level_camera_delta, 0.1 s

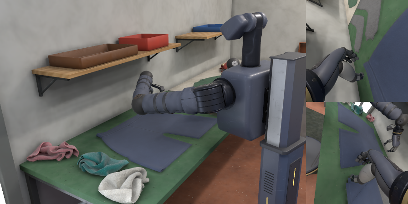R 343 542 1564, 0 100 0, -92 0 -39, 51, tips 15 16 124, 21 81 125, 4 84 125, -12 83 122, -28 85 109. L -82 558 1652, -39 91 16, -37 0 -93, 50, tips 15 -16 125, 21 -80 125, 4 -82 125, -12 -83 122, -27 -83 110. Base. Camera 647, -2 32 95, 100 5 0

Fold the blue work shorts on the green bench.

R493512490500485500502t500497500i500499500m500497500r500498500l500499500 L494509506500501500503t500503500i501500500m500502500r500501500l500500499 B500500500
